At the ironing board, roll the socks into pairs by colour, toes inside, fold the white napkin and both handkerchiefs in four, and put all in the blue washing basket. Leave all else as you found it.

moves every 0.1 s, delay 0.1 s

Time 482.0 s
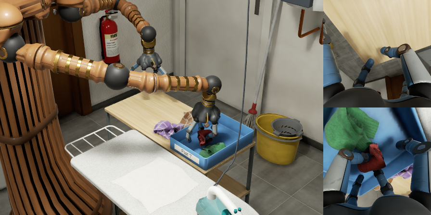C531 R538793685488598515436481575008t500467676i577500679m493494675r423500679e446700651 L477780790500600500450500414034t500527679i646500657m500473679r354500658e428695881

R497508499e502511507 Le503506500
R498504499e502507507 Le503504500
R498500499
hold
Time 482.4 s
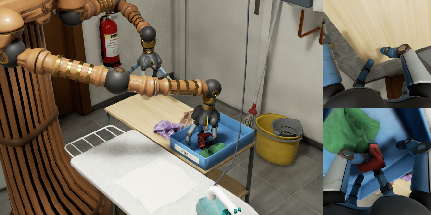C531 R538796685488598514436481575008t500467676i577500679m493494675r423500679e446703650 L477780790500600500450500414034t500527679i646500657m500473679r354500658e429696882

hold
hold
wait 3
R498499498
R500499496
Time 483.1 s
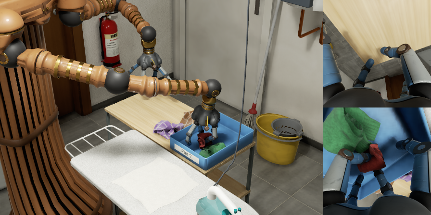C531 R538796684488598514436481575008t500467676i577500679m493494675r423500679e446703651 L476780790500600500450500414034t500527679i646500657m500473679r354500658e429696882

R502499495
R503499494
R502500494499500499500
R500501495
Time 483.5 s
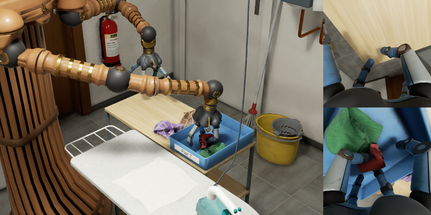C531 R540796682488598515436481575008t500467676i577500679m493494675r423500679e447703656 L476780790500600500450500414034t500527679i646500657m500473679r354500658e429696882

R498503497
R496505500
R494506502
R493506503
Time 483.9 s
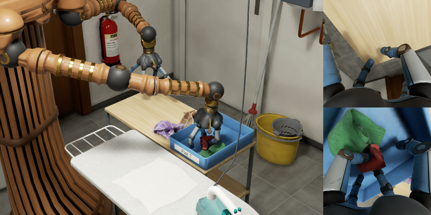C531 R540799682488598514436482575008t500467676i577500679m493494675r423500679e447704658 L476780790500600500450500414034t500527679i646500657m500473679r354500658e429696882

R494506503
R494505503
R494502502
R495501500
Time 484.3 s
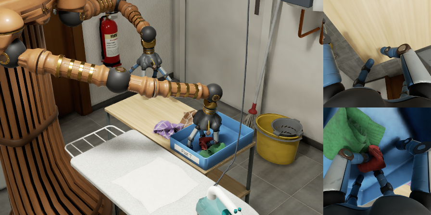C531 R539802683488598514436482575007t500467676i577500679m493494675r423500679e447706657 L476780790500600500450500414034t500527679i646500657m500473679r354500658e429696882

hold
R496500500
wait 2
Rt500498503m507506503
hold
